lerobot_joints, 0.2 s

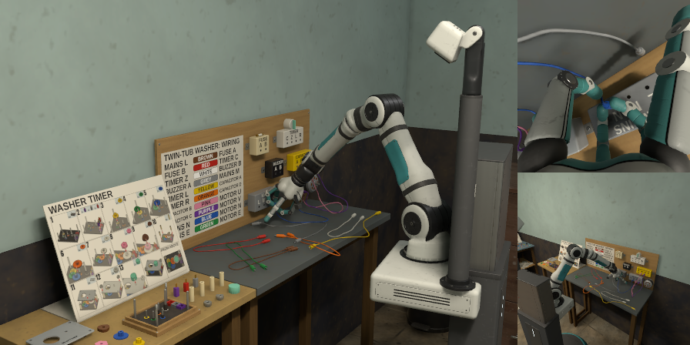R joints 32 28 101 49 20 -65, 680 -308 56, 64 -9 -76, 75 -12 65, 16, tips 0 -17 132, 113 -37 129, 11 11 131, -11 11 131, -109 -35 133. Torso joints 528. Base. Camera -269 1810 721, 42 -88 -22, -90 -43 0
{"j1.pos": 31.9, "j2.pos": 27.8, "j3.pos": 100.7, "j4.pos": 48.9, "j5.pos": 20.3, "j6.pos": -65.2, "grip.pos": 10, "thumb_x.pos": 0.0, "thumb_y.pos": -16.7, "thumb_z.pos": 132.3, "index_x.pos": 113.2, "index_y.pos": -36.7, "index_z.pos": 128.8, "middle_x.pos": 11.2, "middle_y.pos": 11.5, "middle_z.pos": 131.3, "ring_x.pos": -10.7, "ring_y.pos": 11.2, "ring_z.pos": 131.0, "little_x.pos": -109.0, "little_y.pos": -35.0, "little_z.pos": 132.8, "t1.pos": 528.3, "forward.pos": 0.0, "left.pos": 0.0, "turn_left.pos": 0.0}

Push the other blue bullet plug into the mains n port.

{"j1.pos": 32.0, "j2.pos": 28.0, "j3.pos": 102.4, "j4.pos": 68.0, "j5.pos": 17.2, "j6.pos": -83.3, "grip.pos": 14, "thumb_x.pos": 0.0, "thumb_y.pos": -17.7, "thumb_z.pos": 132.8, "index_x.pos": 113.4, "index_y.pos": -36.4, "index_z.pos": 128.8, "middle_x.pos": -7.7, "middle_y.pos": 15.7, "middle_z.pos": 125.6, "ring_x.pos": 8.3, "ring_y.pos": 20.2, "ring_z.pos": 127.0, "little_x.pos": -112.7, "little_y.pos": -36.2, "little_z.pos": 129.1, "t1.pos": 528.5, "forward.pos": -0.1, "left.pos": 0.0, "turn_left.pos": 0.0}
